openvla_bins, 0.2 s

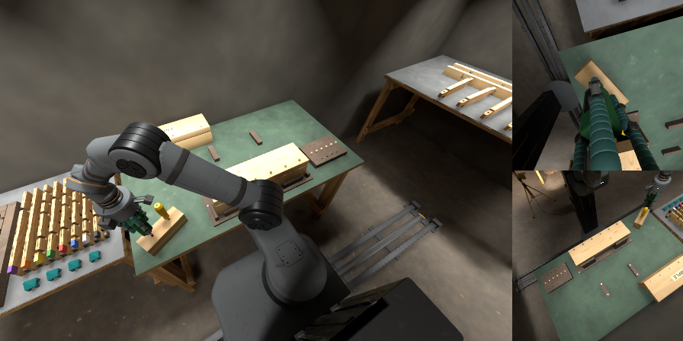R -421 206 738, 0 62 79, -84 -43 34, 49. Base. Camera 865, 0 -62 -78

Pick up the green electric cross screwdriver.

129 115 111 128 128 128 79 128 128 128
